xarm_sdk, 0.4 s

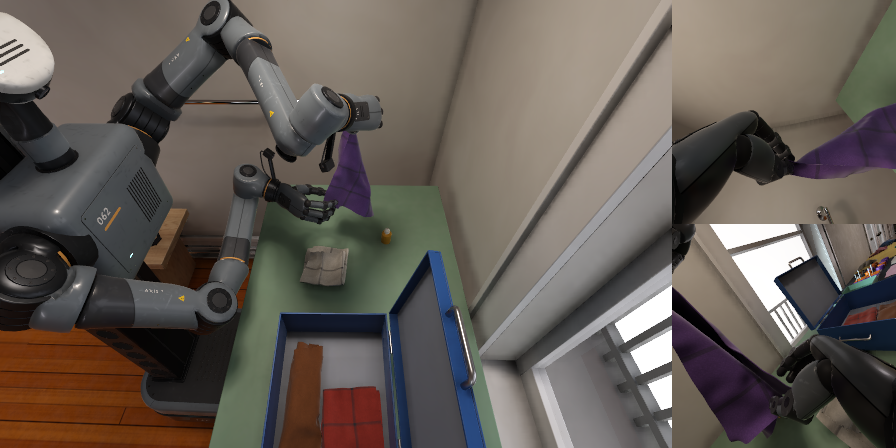R 522 177 197, 85 40 -35, 43 -90 1, 30, tips 17 23 123, 26 70 125, 6 70 124, -15 70 121. L 589 202 415, -22 79 -58, -96 -28 -1, 0, tips 16 -40 124, 24 -51 125, 6 -47 124, -13 -48 121. Base. Camera 585 -450 825, -5 65 -76, 100 5 -2
right.set_servo_cartesian([522.0, 177.1, 197.2, 178.3, -69.6, 27.1])
right.set_gripper_position(268)
right.move_thumb(17.2, 23.2, 123.1)
right.move_index(25.6, 69.7, 124.7)
right.move_middle(5.6, 70.3, 124.2)
right.move_ring(-14.6, 70.0, 120.8)
left.set_servo_cartesian([589.3, 202.1, 415.3, -179.1, 54.6, -73.2])
left.set_gripper_position(0)
left.move_thumb(16.5, -40.2, 123.8)
left.move_index(23.8, -50.9, 125.0)
left.move_middle(5.6, -47.4, 124.5)
left.move_ring(-12.6, -47.9, 121.2)
base.move(0.0, 0.0, 0.0)

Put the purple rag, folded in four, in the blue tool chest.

right.set_servo_cartesian([521.9, 177.1, 197.2, 178.3, -69.6, 27.0])
right.set_gripper_position(169)
right.move_thumb(17.2, 27.5, 124.1)
right.move_index(25.3, 61.6, 124.7)
right.move_middle(5.6, 63.6, 125.2)
right.move_ring(-14.4, 62.0, 120.8)
left.set_servo_cartesian([589.0, 202.2, 415.3, -179.1, 54.7, -73.2])
left.move_thumb(18.6, -56.4, 117.6)
left.move_index(22.7, -38.9, 119.7)
left.move_middle(5.6, -42.8, 122.2)
left.move_ring(-13.0, -47.8, 121.2)
base.move(-0.1, 0.0, 0.0)
